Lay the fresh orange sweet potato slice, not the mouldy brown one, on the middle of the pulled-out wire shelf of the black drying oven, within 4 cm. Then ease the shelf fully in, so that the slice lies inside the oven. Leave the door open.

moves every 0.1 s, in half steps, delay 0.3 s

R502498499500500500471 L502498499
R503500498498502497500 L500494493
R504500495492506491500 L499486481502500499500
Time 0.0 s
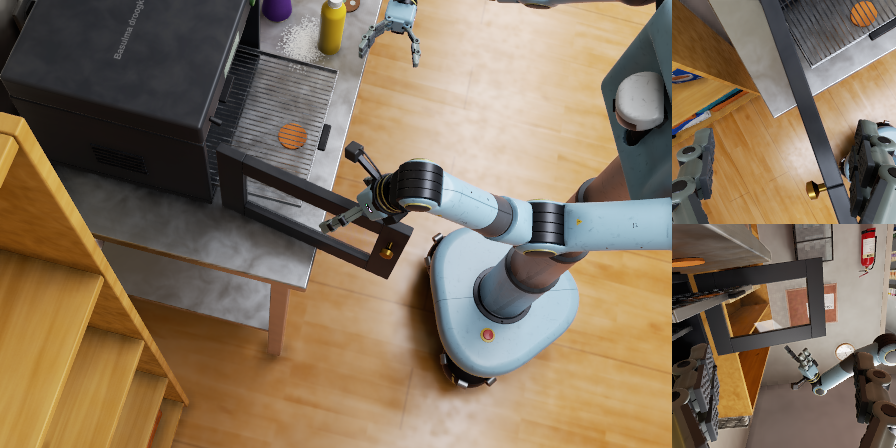C568 R568871491474506404596491473104e648831518 L537817376460590519570516569104e625812367

R505500489482512481500 L498480465502500496500
R506500484472518473500 L495476447
R508498480466522468500 L492478435
R508498480462524463500 L490484429
R506500481459524462500 L491492428
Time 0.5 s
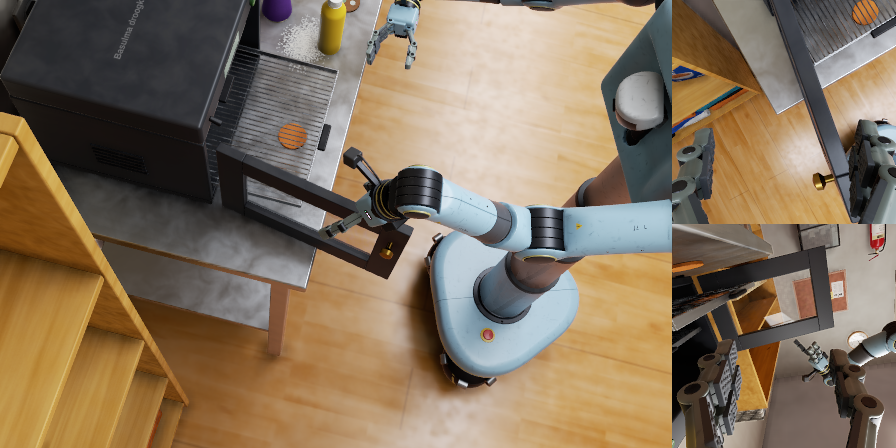C568 R568871489466498406591475468075e653834518 L537813369462590520571514569104e622809360

R502500479459524465500 L491496428
R500502478459524465500 L491500428499500503500
R497504478460522464500 L491500428
R494504477459522462500 L491500428
R492504479459524462500 L493500430498500501500
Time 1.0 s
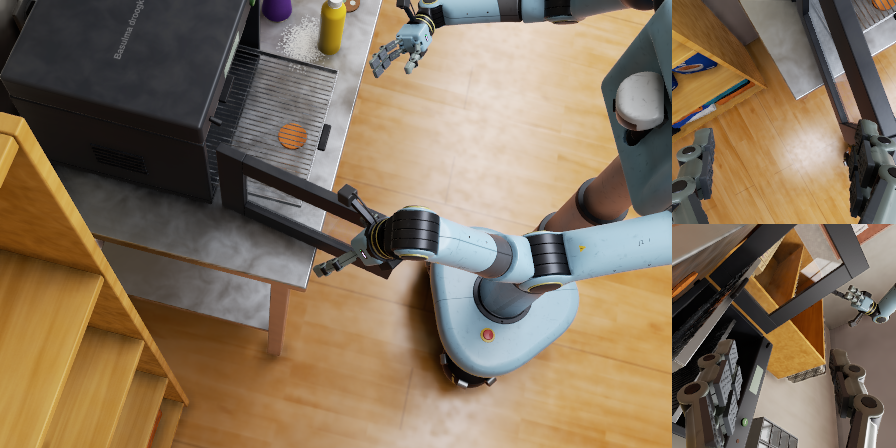C568 R569871484444481419569435467075e668841514 L534811350462590520571514569104e620806346

R492506479459524462500 L495502440
R492506479458522464500 L495502455
R491506480458522464500 L496500473499500503500
R489508481458522464500
R488508479458522464500 L502498499
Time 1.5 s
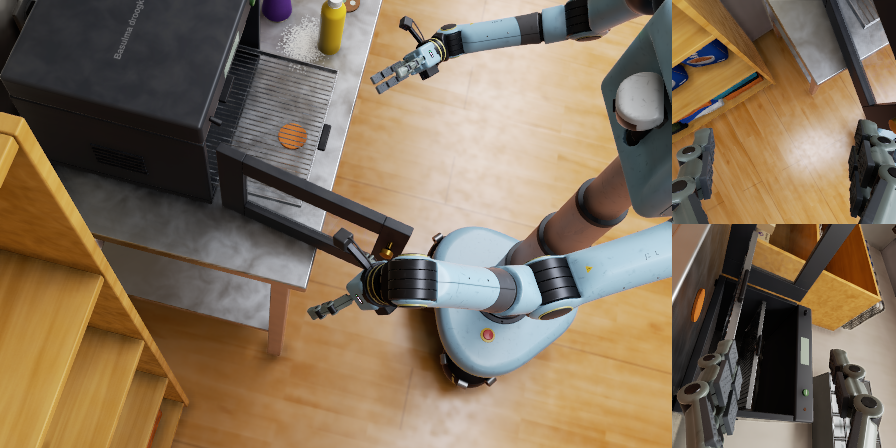C568 R567872478422478441536408487075e681845507 L532811334461590520571515569104e621802335

R488508479459524465500
R489508481459524465500
R489508481459524465500
R488508479456524465500
R488510479457524466500
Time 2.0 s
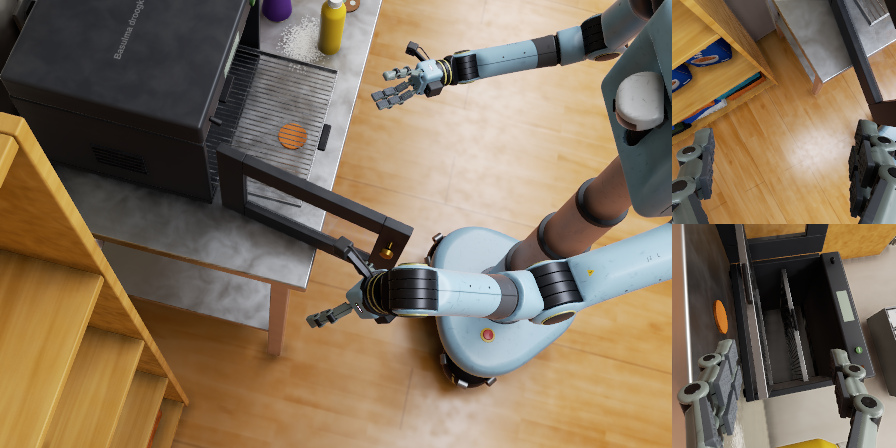C568 R564875473407489466504402521075e690849496 L532811332460590520571516569104e621802334

R489510481457524466500
R489510481457524466500
R489510481457524466500
R487510482457526466500
R487512482458526468500
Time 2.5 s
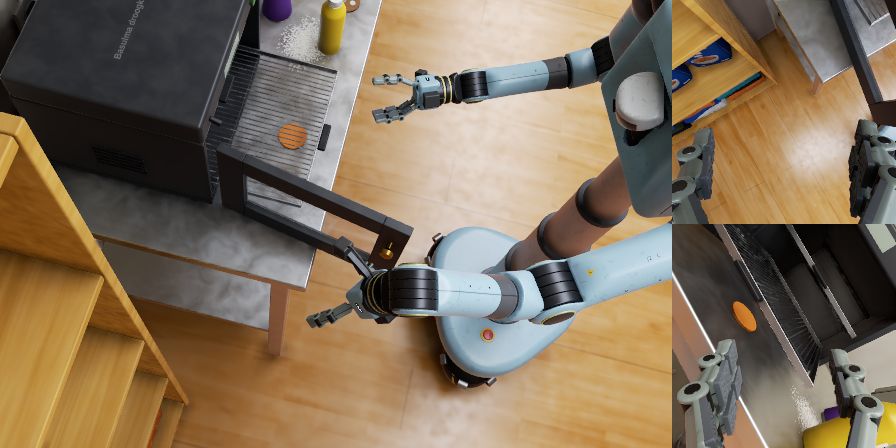C568 R561877467401511487484420558075e694851483 L532811333460590520571516569104e621802334

R486510480458528468500
R486510480458528468500
R485508481460526467500
R483510483460526467500
R480508482458526468500
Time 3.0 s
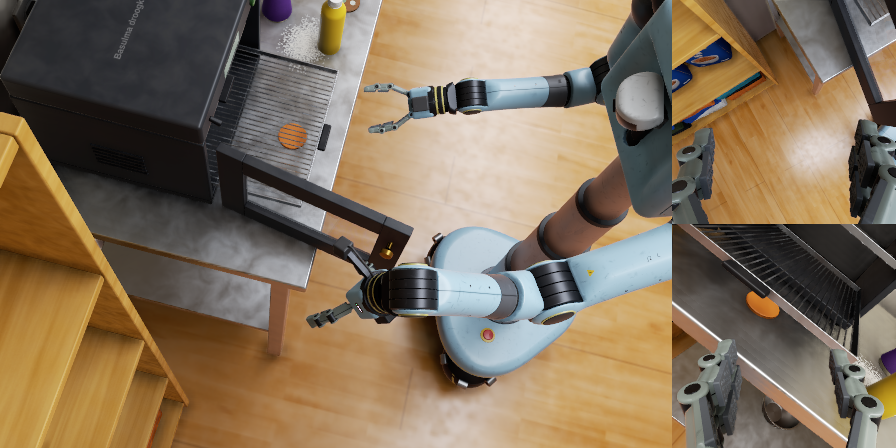C568 R557880462407538501483455588075e689851470 L532811333460590520571516569104e621802334

R479510480458526468500
R476510480460526467500
R472510481460526467500
R470508482464524469500
R476504487470520474500
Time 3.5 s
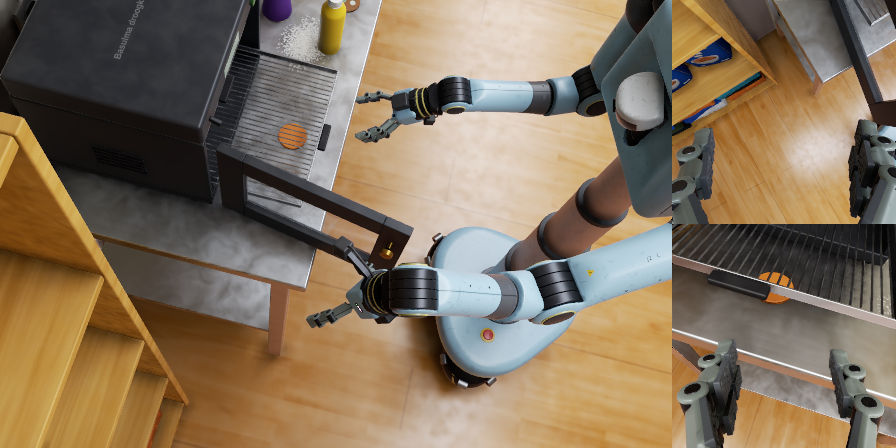C568 R552883457424564502498494600075e675850464 L532811333460590520571516569104e621802334

R484502491479514480500
R494500495488508489500
R498498497
hold
hold
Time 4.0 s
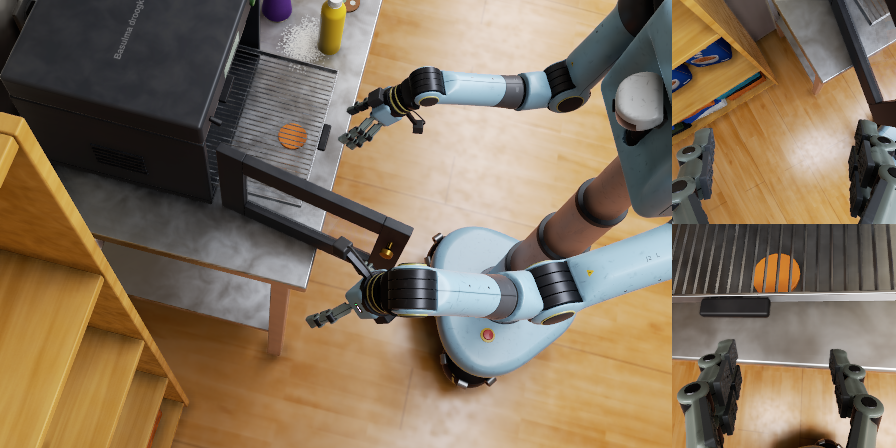C568 R546884453438579496515516597075e661848465 L532812333460590520571516569104e621802334

hold
L501500502
L501504502
Re500508500 L500508500e500508500
L502510499e500512500
Re497516499 L502512499e500516500
Re497518499 L500514500e498518501
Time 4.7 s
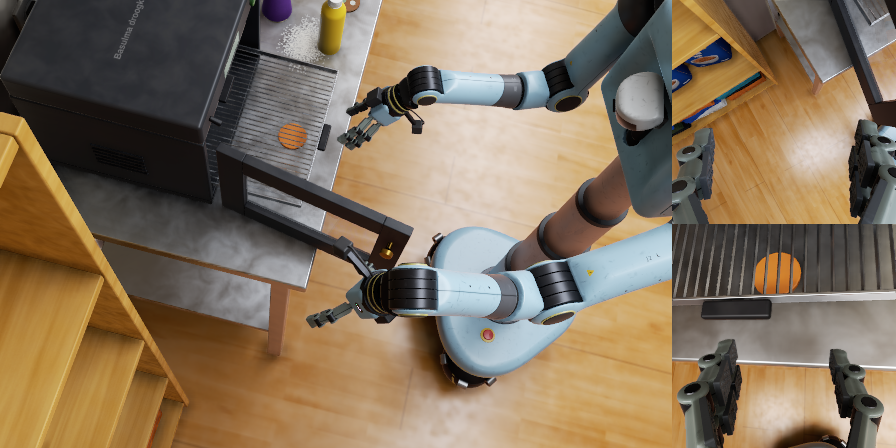C568 R546884453439579496515517597075e660848465 L532812333460590520571516569104e621803334

Re496520498 L501520502e498522501
R500496500e496522498 L501524502e500524500
Re493526497 L503526501e500528500
Re493530497 L502530499e500532500
Re493532497 L500532500e500534500
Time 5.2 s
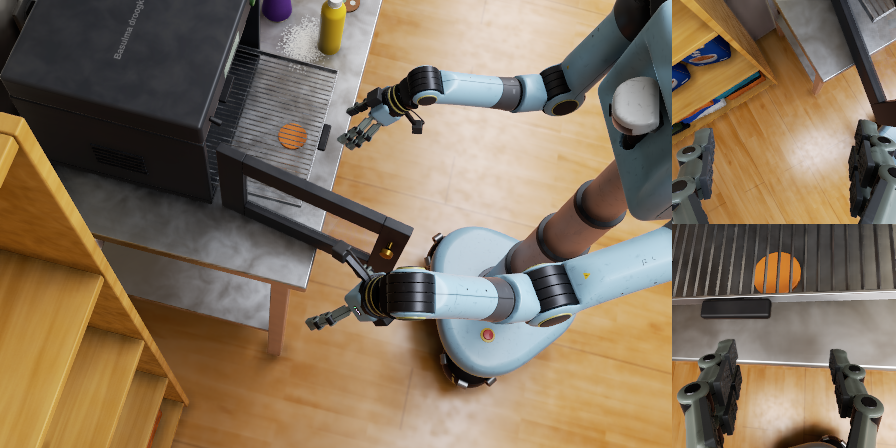C568 R546884453439579496515517597075e660853464 L532817333460590520571516569104e621808334

Re491532497 L500534500e498534501
Re489534495 L501536502e498538501
Re488536496 L503538501e500540500
Re488536496 L502540499e500542500
Re485536496 L500542500e500542500
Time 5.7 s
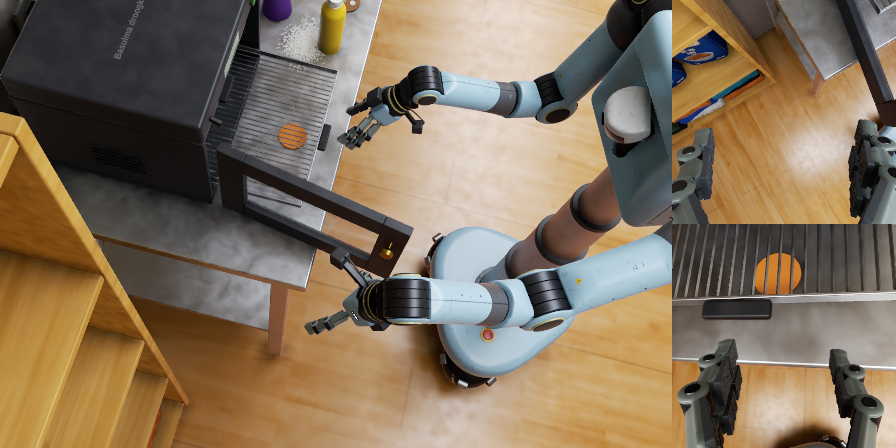C568 R546884453438579496515517597075e658862463 L532826333460590520571516569104e621817334

Re485536496 L500544500e500544500
Re484536494 L501546502e501546502
R500498500e482536495 L502546499e501546502
Re482536495 L502546499e500546500
Re482534495 L500546500e500546500
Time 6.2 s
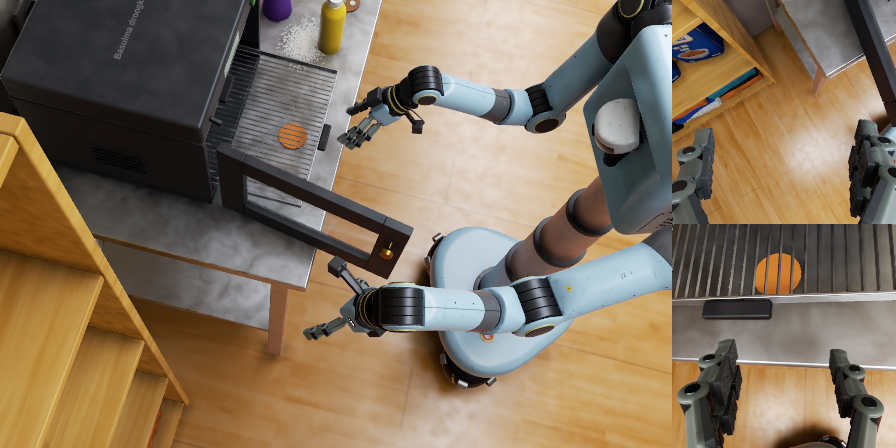C568 R546884453438579496515517597075e654871462 L532837333460590520571516569104e621829334

Re479534495 L501544502e501544502
Re479534495 L501542502e498544501
Re479534495 L501542502e500546500
Re477532494 L500542500e500544500
Re477532494 L502542499e500544500
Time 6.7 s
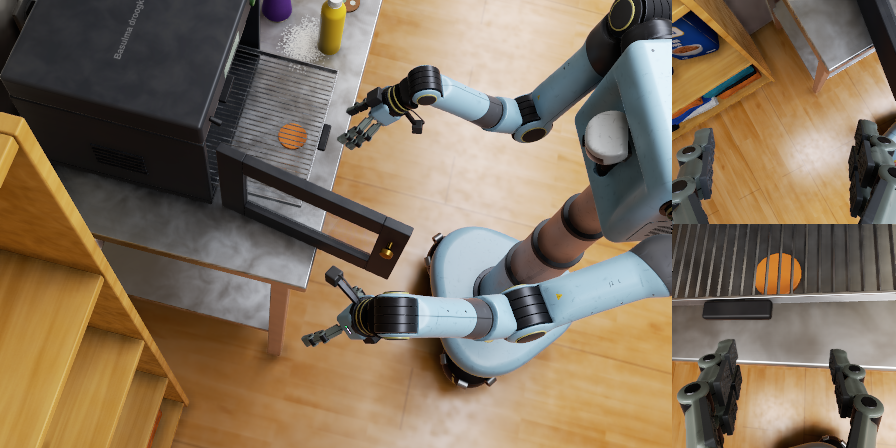C568 R546884453438579496515517597075e649881461 L532849333460590520571516569104e621841334

Re477532494 L502542499e500544500
Re475530495 L500540500e498544501
R500500500e475530495 L501538502e497542499
Re475528495 L501536502e497542499
Re475528495 L503534501e497540499
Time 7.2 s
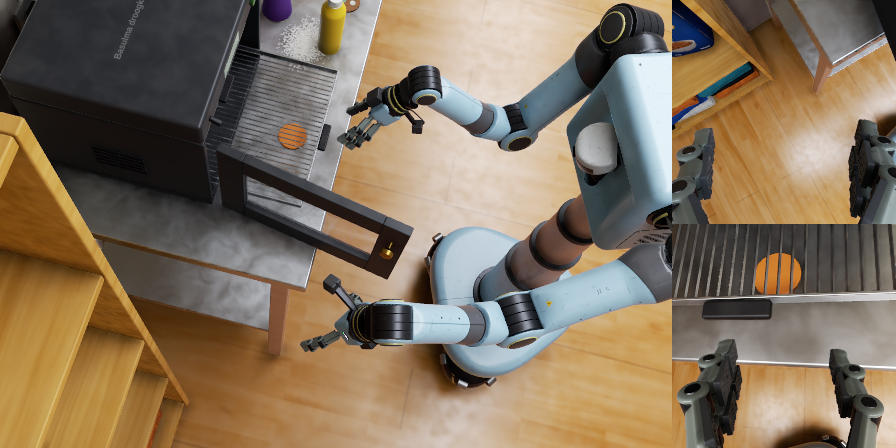C568 R546884453438579496515517597075e643889459 L532861332460590520571516569104e621853334

Re475526495 L502530499e496538501
Re478522496 L500528500e497532499
R500500500e481518496 L500524500e497528499
Re486514497 L501522502e498524501
Re487512499 L502520499e500522500
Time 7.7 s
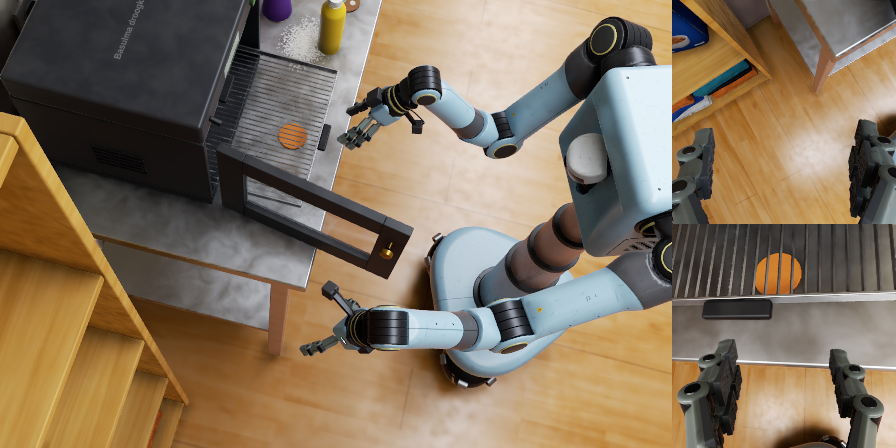C568 R546884453438579496515517598075e637896458 L532870333460590520571516569104e620863333

L502516499e500518500
L500512500e500514500
L501508502e498510501
hold
hold
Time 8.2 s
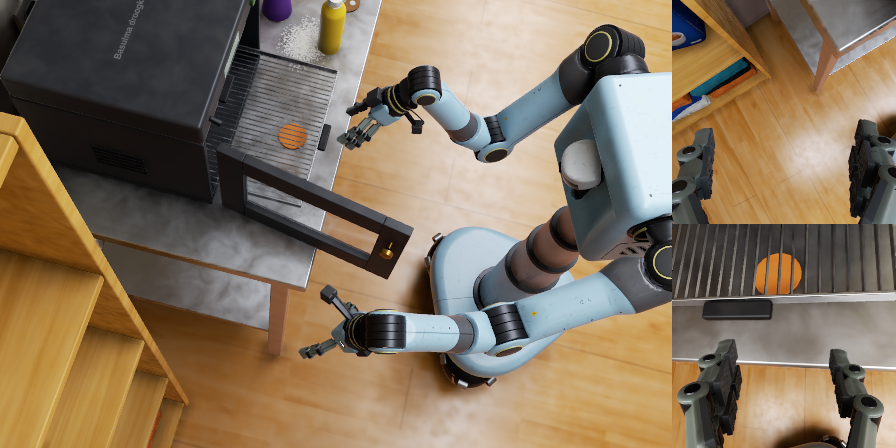C568 R546884453438579496515517598075e634899458 L532876332460590520571516569104e620868333

hold
hold
R496508501
R488514504
R480518506
R474516508 L500500500
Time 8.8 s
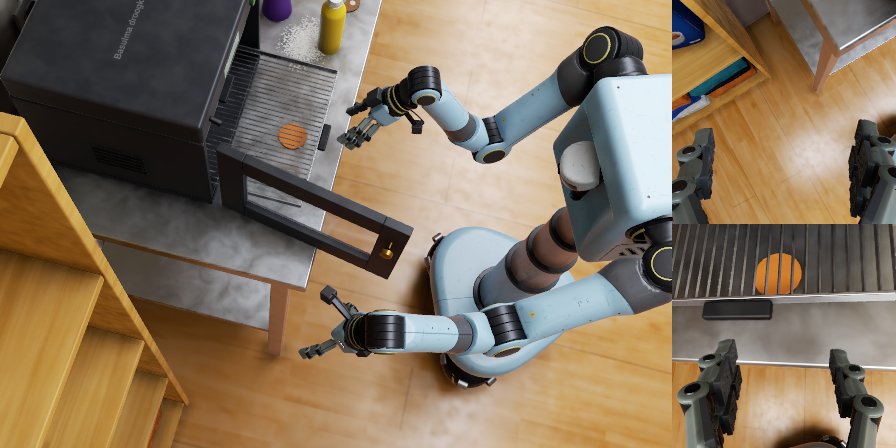C568 R546884453438579496515517598075e633900458 L532876333460590520571516569104e620869333

R467510508
R462504512
R451500514
R443500516
R441498517498502501500
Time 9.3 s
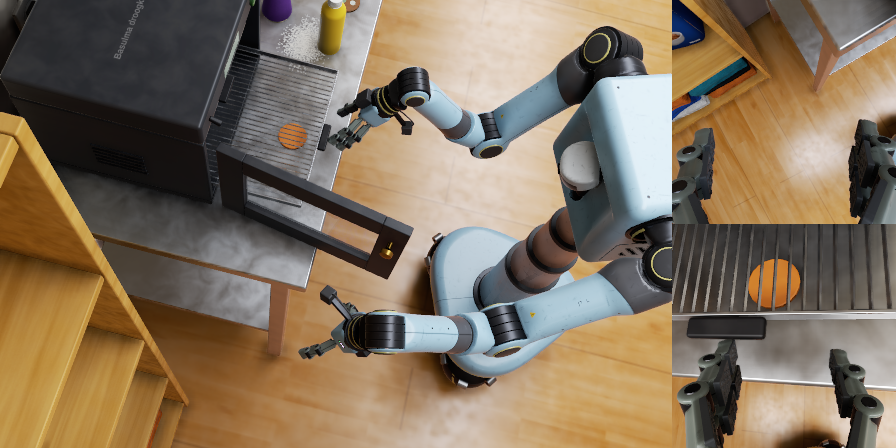C568 R539888455439579496515516598075e630899462 L532876333460590520571516569104e620869333

R441498517
R447498515
R453498513
R464496511
R476496507
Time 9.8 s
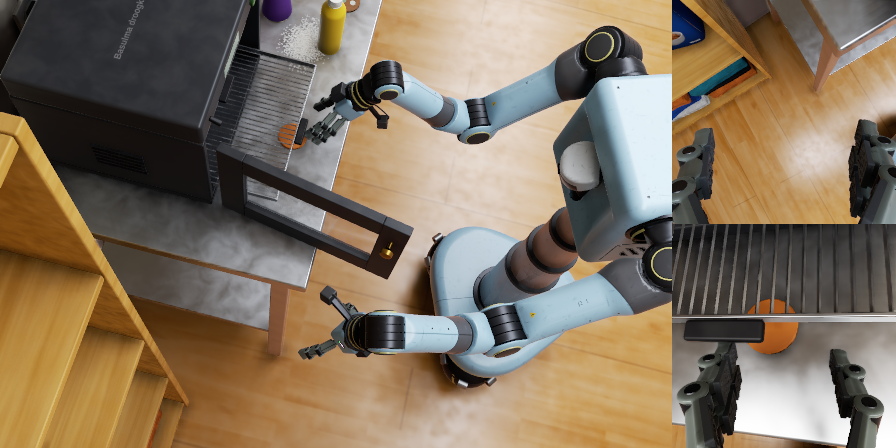C568 R524888458439579496515517598075e621891468 L532876332460590520571516569104e620869333

R489496505
hold
hold
R510498498
R521500495500498500500
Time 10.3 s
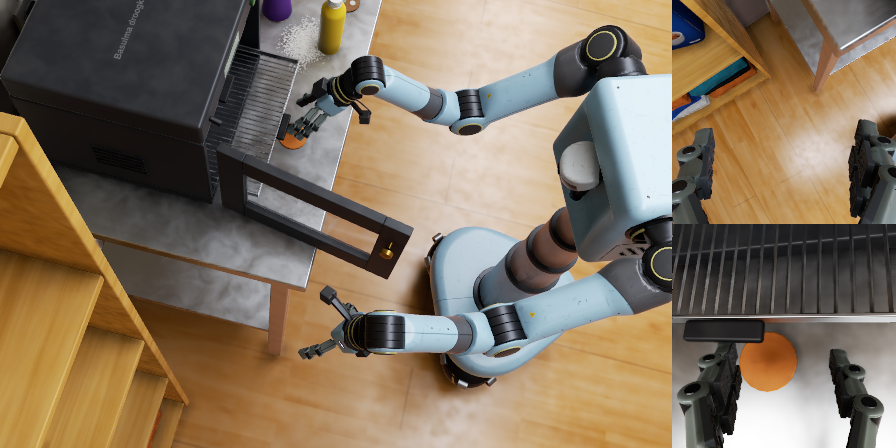C568 R517888460439579496515517598075e618888470 L532877333460590520571516569104e620869333

R520496494502490499500
R513488494502482496500
R507480493504474495500
R507478493505470494500
R510478493505470494500
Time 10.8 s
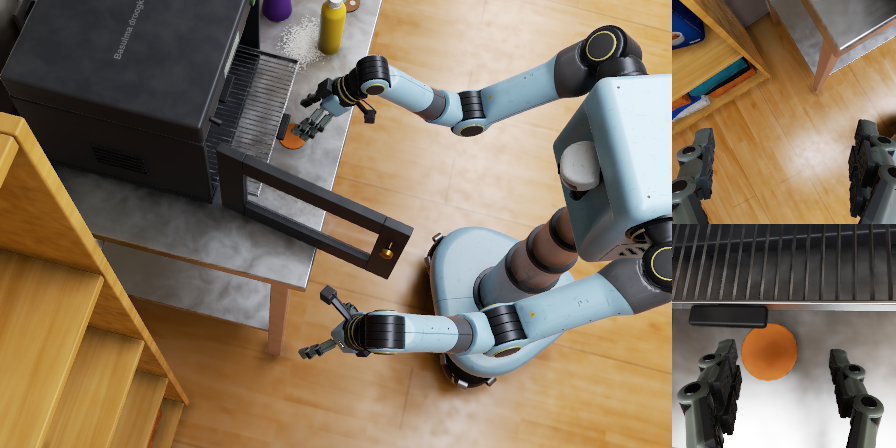C568 R521887459440580492508515598075e619889470 L532876333460590520571516569104e620869333

R508482494504474495500
R505486497503482498500
R503490498503490498500
hold
R502498499500498500500
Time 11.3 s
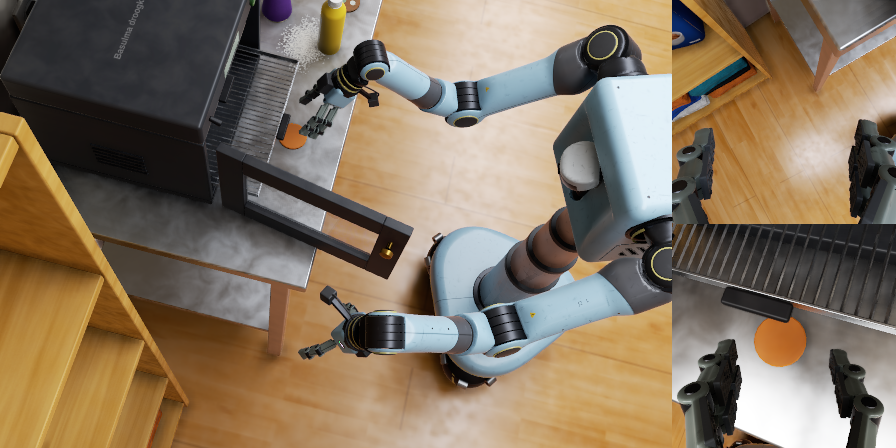C568 R522882457446582482485511598075e615885474 L532876333460590520571516569104e620869333

hold
hold
R495510496
R488522494
R478540489
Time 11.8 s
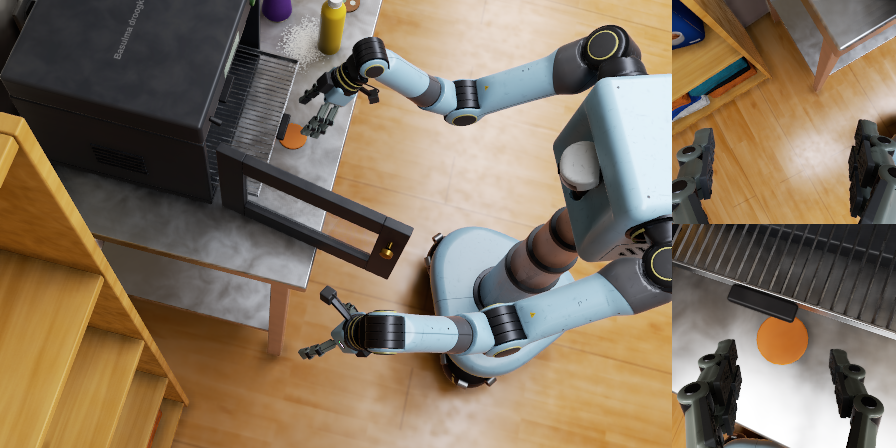C568 R522882457447583482483510598075e615885474 L532877333460590520571516569104e620869333

R471550486
R472550488
R477540492
R485528496
R491518497
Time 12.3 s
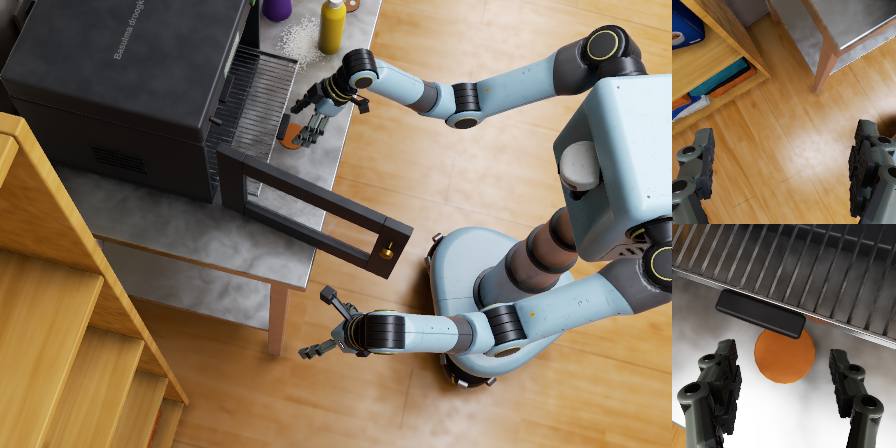C568 R516892454447583482483511598075e615885472 L532877333460590520571516569104e620869333

R496508498
R499502498
hold
hold
R499502498500498500483
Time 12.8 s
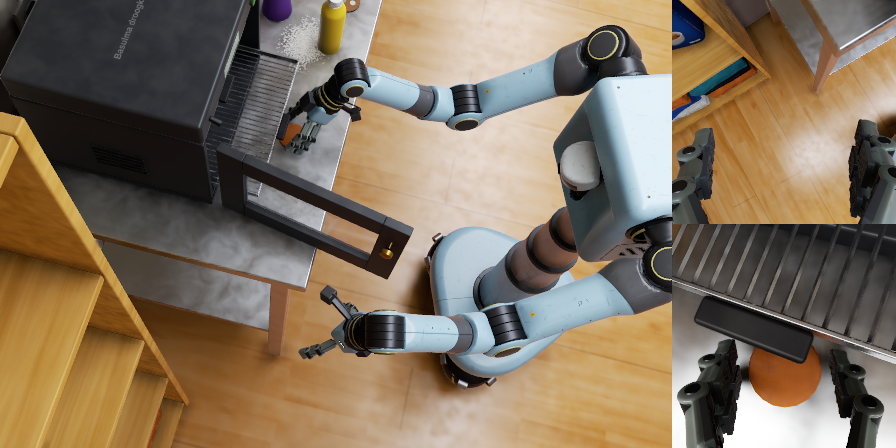C568 R514896453447583482483510598075e615885471 L532876333460590520571516569104e620869333

R499500498
hold
hold
hold
hold
R499502503500502500496
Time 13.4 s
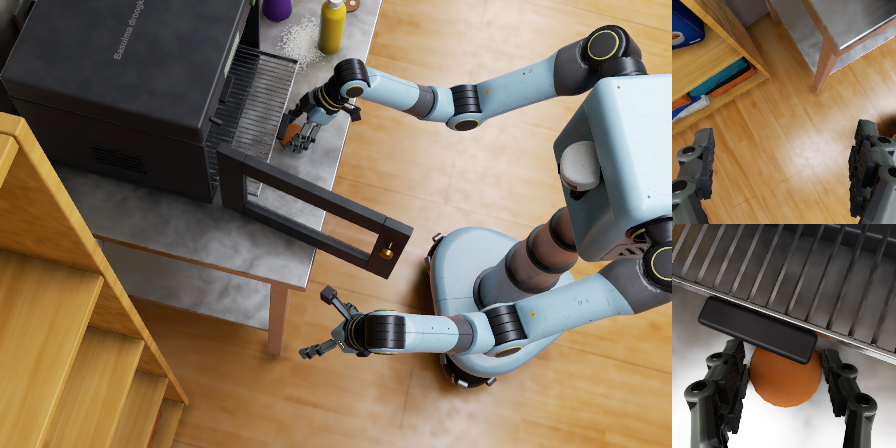C568 R514896453447583482482510598063e615885471 L532876332460590520571516569104e620869333

hold
R499502503500500500500
hold
R505496504
R511486505
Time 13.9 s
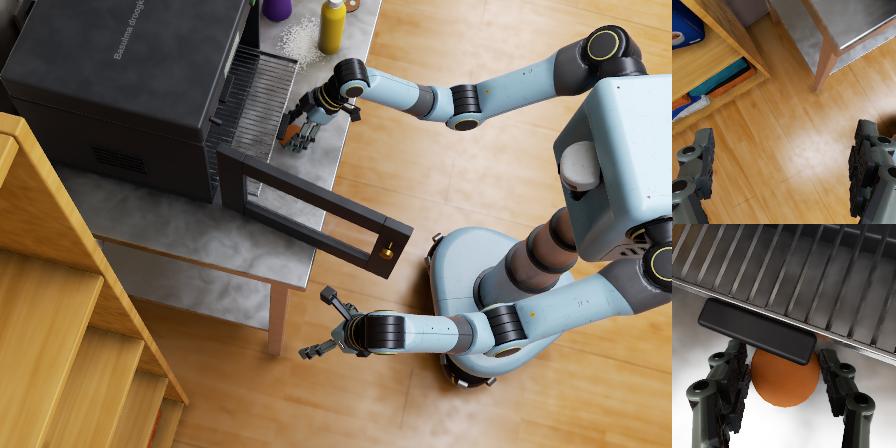C568 R514896453447583482483510598061e615885471 L532876333460590520571516569104e620869333

R520468508
R531450510
R534448510
R526458509
R516476506
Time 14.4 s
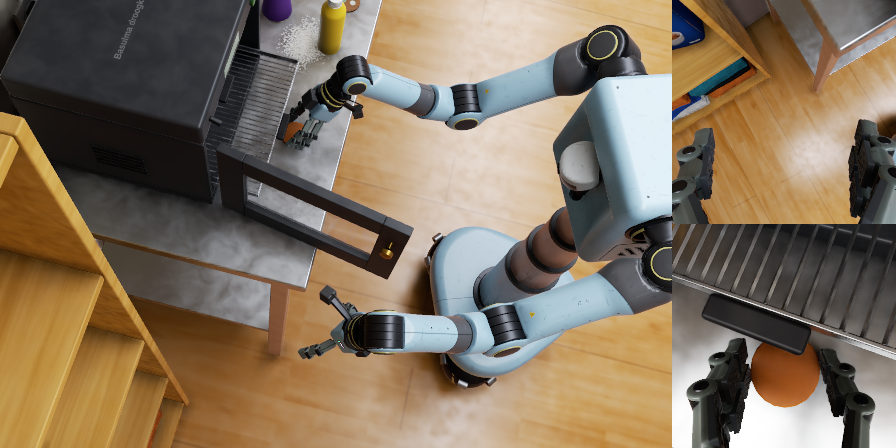C568 R517892454447583482482510598061e615885472 L532877333460590520571516569104e620869333

R507488503
hold
hold
hold
R504488499
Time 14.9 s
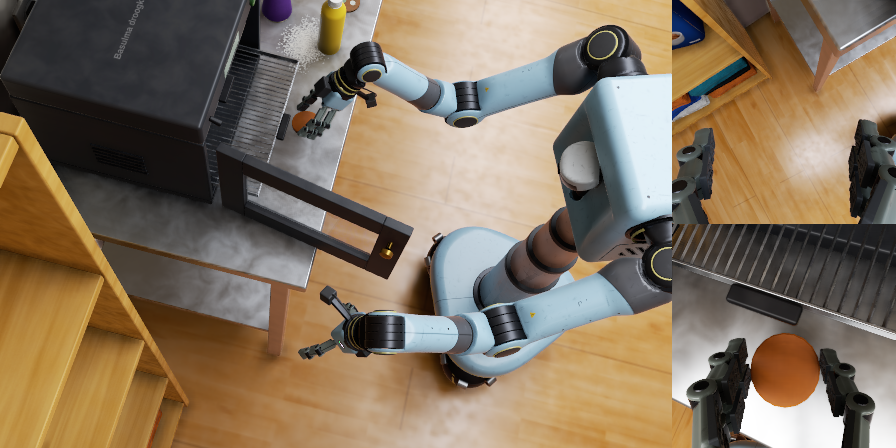C568 R521884456447583482482510598061e615885473 L532877333460590520571516569104e620869333

R506478498
R506464498
R503456498
R493454497500494500500
R477462499499488498500
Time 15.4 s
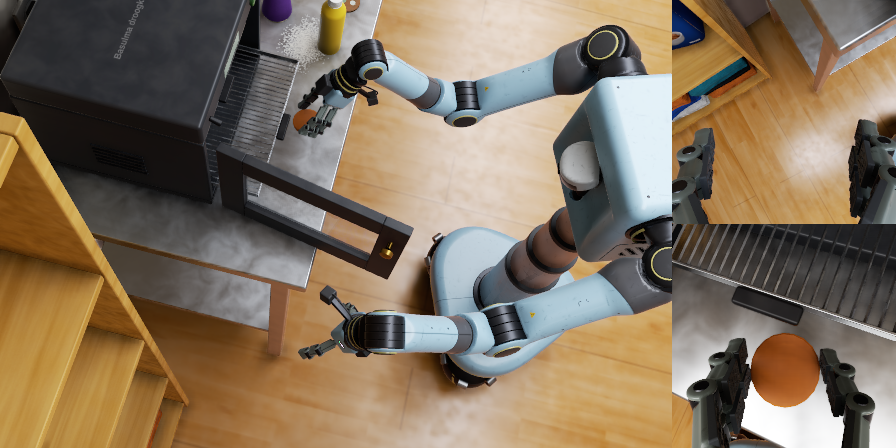C568 R522880456447583482482510598061e614884473 L532877333460590520571516569104e620869333

R454478500499484498500
R437490500500480500500
R430498500500478500500
R427498500500478500500
R430498500499478503500
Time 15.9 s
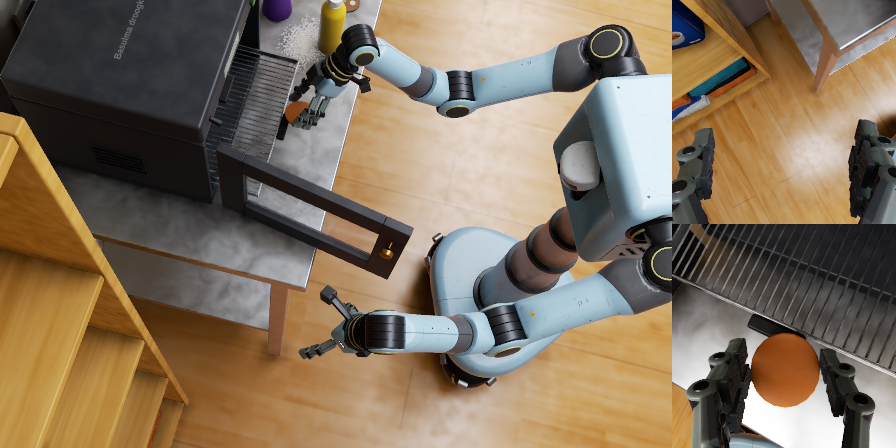C568 R513873455450583476472511595061e606872474 L532876333460590520571516569104e620869333

R437498500499480503500
R452502501499488503500
R467506501499494503500
R481516501
R491522501
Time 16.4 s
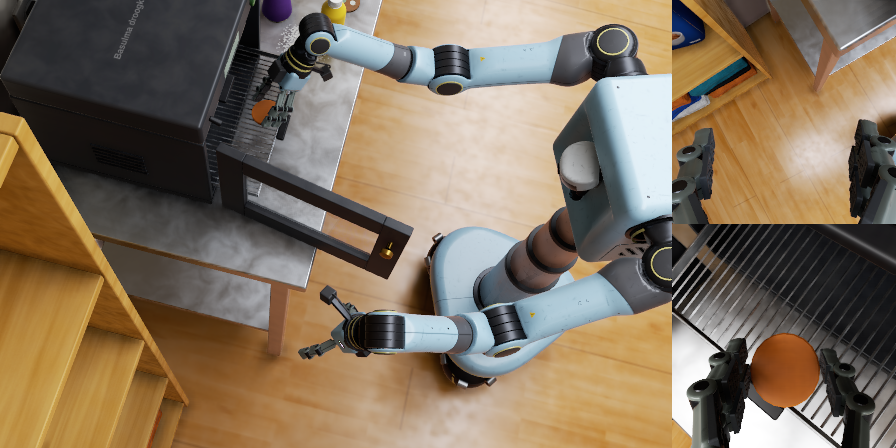C568 R496873455456583467455511589061e598849475 L532877333460590520571516569104e620869333

R498524501501500502500
R503520501
R510512498
R517504496
R525500495
